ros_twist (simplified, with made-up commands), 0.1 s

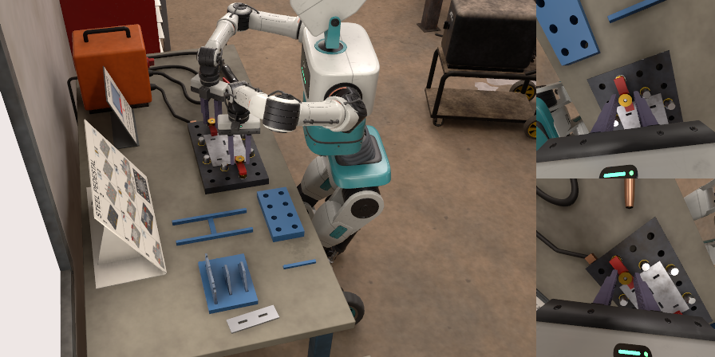R 453 -52 66, 0 0 -100, -84 55 0, 38. L 364 160 66, 0 0 -100, 100 0 0, 38. Base. Camera 401 1652 1308, -6 -75 -66, -100 7 2

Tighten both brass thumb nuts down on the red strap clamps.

right_twist: {linear: {x: 0.000, y: 0.000, z: 0.000}, angular: {x: 0.00, y: 0.01, z: -0.04}}
right_gripper: {position: 0.016}
left_twist: {linear: {x: 0.000, y: 0.000, z: 0.000}, angular: {x: 0.01, y: 0.00, z: 0.05}}
left_gripper: {position: 0.016}
cmd_vel: {linear: {x: 0.000, y: 0.000}, angular: {z: 0.00}}
